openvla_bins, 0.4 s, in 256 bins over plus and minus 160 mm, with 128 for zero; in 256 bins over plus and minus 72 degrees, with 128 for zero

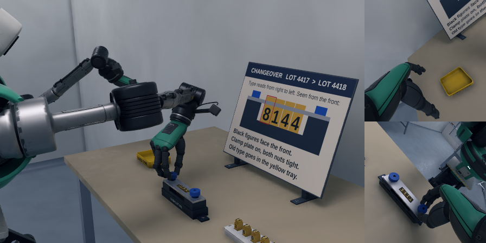R -29 138 1164, 4 96 27, -69 22 -69, 18, tips 16 30 124, 24 63 125, 5 61 124, -10 42 56, -22 41 51. L -155 -27 1444, 3 96 27, -87 16 -46, 96, tips 15 12 123, 23 -106 124, 6 -106 125, -10 -40 66, -21 -39 60. Base. Camera 511, -4 -96 -27

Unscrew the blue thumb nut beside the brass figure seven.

128 128 128 129 141 132 55 127 107 136 130 140 132 128 138 132 128 128 128 128 128 128 128 128 128 128 128 128 255 128 128 128 128 128 128 128 128 128 128 128 128 128 128 128 128 128 128
